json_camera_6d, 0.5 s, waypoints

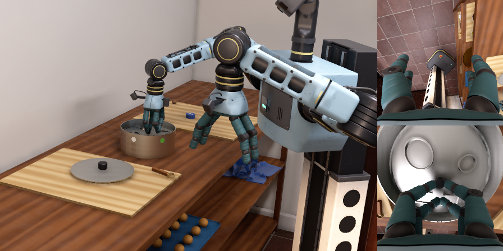R -128 12 2142, -6 95 31, 27 -28 92, 12, tips 18 -14 130, 19 14 130, -19 5 128, -19 -5 127. L 76 49 1270, -6 95 31, -83 -22 52, 112, tips 19 66 131, 19 -66 131, -19 -66 131, -19 66 131. Base. Camera 1536, 6 -95 -30
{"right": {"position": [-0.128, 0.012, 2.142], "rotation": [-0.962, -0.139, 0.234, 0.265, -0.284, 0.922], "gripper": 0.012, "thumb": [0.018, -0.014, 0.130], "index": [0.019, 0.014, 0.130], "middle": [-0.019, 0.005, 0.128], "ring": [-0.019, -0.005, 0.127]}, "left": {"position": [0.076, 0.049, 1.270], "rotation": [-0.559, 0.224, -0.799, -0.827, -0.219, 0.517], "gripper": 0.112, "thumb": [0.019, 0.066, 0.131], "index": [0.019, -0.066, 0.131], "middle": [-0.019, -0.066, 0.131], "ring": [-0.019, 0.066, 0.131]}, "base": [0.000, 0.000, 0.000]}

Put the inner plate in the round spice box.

{"right": {"position": [-0.127, 0.015, 2.143], "rotation": [-0.964, -0.144, 0.224, 0.257, -0.284, 0.924], "gripper": 0.017, "thumb": [0.018, -0.017, 0.130], "index": [0.019, 0.018, 0.131], "middle": [-0.019, 0.009, 0.128], "ring": [-0.019, -0.009, 0.128]}, "left": {"position": [0.076, 0.049, 1.269], "rotation": [-0.559, 0.224, -0.799, -0.827, -0.219, 0.517], "gripper": 0.112, "thumb": [0.019, 0.066, 0.131], "index": [0.019, -0.066, 0.131], "middle": [-0.019, -0.066, 0.131], "ring": [-0.019, 0.066, 0.131]}, "base": [0.000, 0.000, 0.000]}
